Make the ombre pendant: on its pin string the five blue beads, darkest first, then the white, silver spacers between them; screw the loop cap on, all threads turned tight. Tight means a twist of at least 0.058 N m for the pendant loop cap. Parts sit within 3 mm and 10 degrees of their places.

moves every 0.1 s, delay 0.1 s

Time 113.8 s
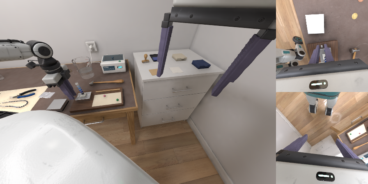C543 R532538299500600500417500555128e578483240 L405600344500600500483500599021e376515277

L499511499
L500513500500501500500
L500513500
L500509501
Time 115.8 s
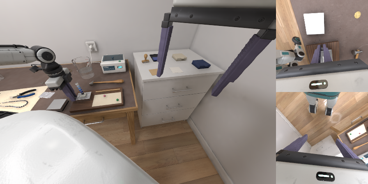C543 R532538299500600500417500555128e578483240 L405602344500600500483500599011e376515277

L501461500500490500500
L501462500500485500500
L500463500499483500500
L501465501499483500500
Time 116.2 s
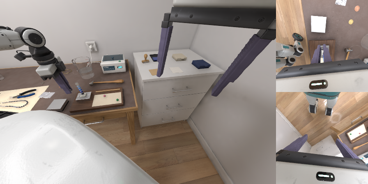C543 R532538299500600500417500555128e577483241 L405585344500600501466499594011e376512275

L505470502500483500500
L510477503500483500500
L516487505500485500500e502503512
L519495507500487500500
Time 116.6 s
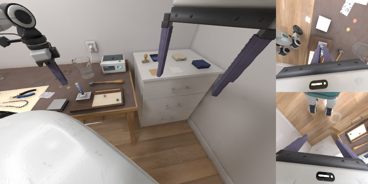C543 R532538299500600500417500555128e577483241 L409572345500600500443500582011e377511278

L518499507500490500500
L515501505500492499500
L510501503500495499500
L506501502500497499500
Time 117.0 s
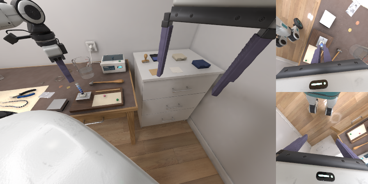C543 R532538299500600500417500555128e577483240 L416572347500600500431500573011e378512283

L503501501
L501500501500500500500
hold
hold
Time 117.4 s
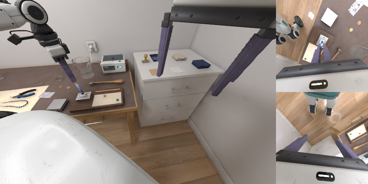C543 R532538299500600500417500555128e577483240 L417572348501600500430500571011e379513284

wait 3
L500501499
L499502499
L499503499
L500505500
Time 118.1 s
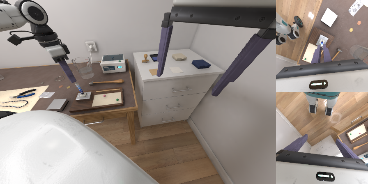C543 R532538299500600500417500555128e577483240 L417573348501600500430500571011e378513283

L500506500
L500505500
L500504500
L500505500
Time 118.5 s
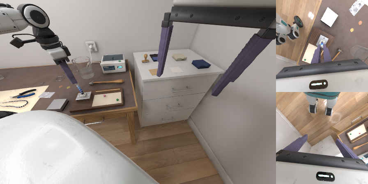C543 R532538299500600500417500555128e577483240 L417575348501600500430500572011e378513283

L500505500
hold
hold
L500500500
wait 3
L500500500500500500510
hold
hold
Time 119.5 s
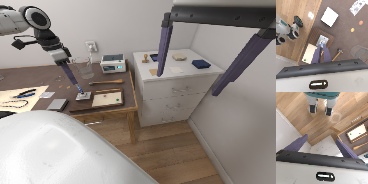C543 R532538299500600500417500555128e577483240 L417576348501600500430500572011e378513283

hold
hold
hold
L501500501
L503501504
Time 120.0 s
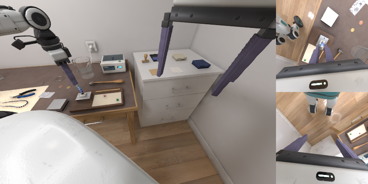C543 R532538299500600500417500555128e577483240 L417576348501600500430500572021e378513283

L504501505500495500500
L502501503500483500500
L500500500500471500500
L500500500500461500500
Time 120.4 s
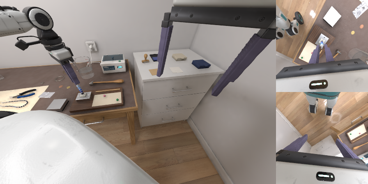C543 R532538299500600500417500555128e577483240 L418576349501600500415500552021e379513284

L500500500500455500500
L500500500500453500500
L500500500500453500500
L500500500500453500500
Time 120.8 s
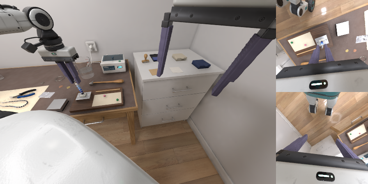C543 R532538299500600500417500555128e577483240 L418576349500600500401500485021e380509284

L500500500500452500500
L500500499500452500500
L500500500500456500500
L500500500500462500500
